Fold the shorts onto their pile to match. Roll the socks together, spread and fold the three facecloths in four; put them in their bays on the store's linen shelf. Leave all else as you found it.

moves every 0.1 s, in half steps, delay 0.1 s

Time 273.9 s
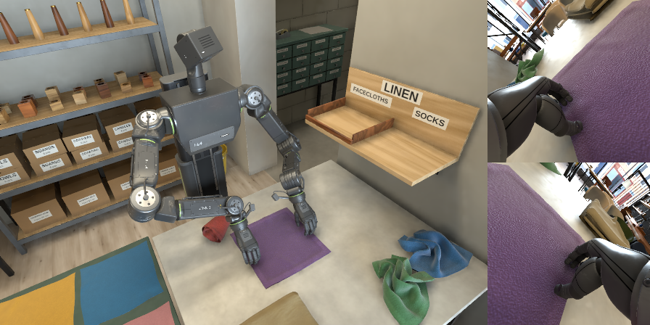C536 R491723413500600499549499413037t513516604i518565605m503566605r489562602l477564592e411653414 L541723440500600500452501588036t513483604i518435606m503434605r489437602l477435592e540688536

Rt501510498i500492499m500495500r500496500l500496500 Lt500491498i500507499m500505500r500504500l500504500
Rt500506499i500494499m500495500r500495500l500495500 L498504502t500494499i500506499m500505500r500505500l500505500
Rt500502500r500495500l500495500 Lt500498500i500504500m500504500r500504500l500505500
R498504502t500502500i500496500m500497500r500496500l500496500 Lt500498500i500503500m500504500r500504500l500504500
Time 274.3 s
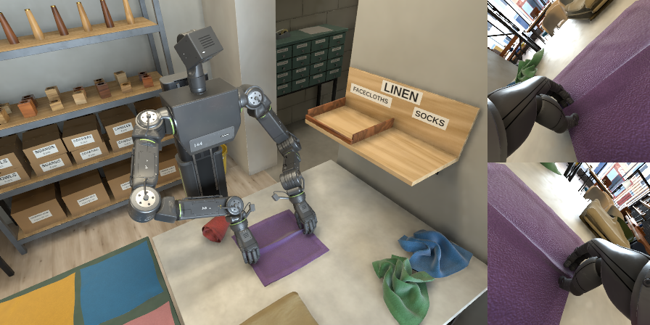C536 R491723413500600499549499413017t513528603i518557604m503559604r489556602l476558592e411653414 L541723440500600499452501588017t513471602i517443604m503441604r489443602l477441592e540688536

Rm500497500r500497500l500496500 Li500503500m500503500r500503500l500503500
Rt500499500i500498500r500497500 Lt500500501i500502500r500503500l500503500
Rt500498501i500499500m500499501l501497500 Lt500502501i500501500r500503500
Rt500499501i500498500m500499501r500498500 L500504502t500500501i500501500m500502500l500502500
R498506502t500501500l500499500 Lr500502500l500502500
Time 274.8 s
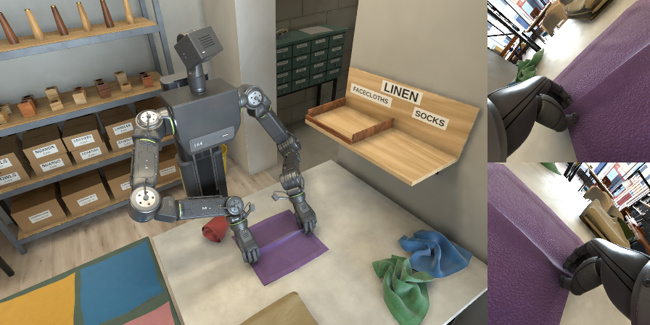C536 R491723413500600499549499413015t513528603i518555605m504556604r489553602l477554592e411653414 L541723440500600500452501588015t513471603i517445605m503443604r489447602l477445592e540688536

Rt500503500i500496500m500498500r500498500l500499500 Lt500499500i500502500
R498504502t500508498i500494499m500497500l500499500 L498506502t500494498i500505499m500503500r500502500l500502500
Rm500497500r500498500l500498500 Lt501492497i500506499m500504500
Rt500508498i500494499m500496500r500498500l500498500 L498504502
Rr500498500l500498500 Li500504499r500501500l500501500
